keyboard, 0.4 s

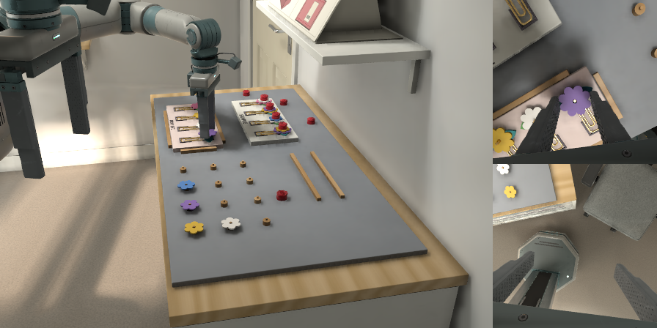R -261 305 645, 0 100 0, -15 0 -99, 128. L -109 563 1287, 0 100 0, -20 0 -98, 49. Base. Camera 616, 0 46 89, 100 1 0

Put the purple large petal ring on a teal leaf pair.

L> d1 f7 x4
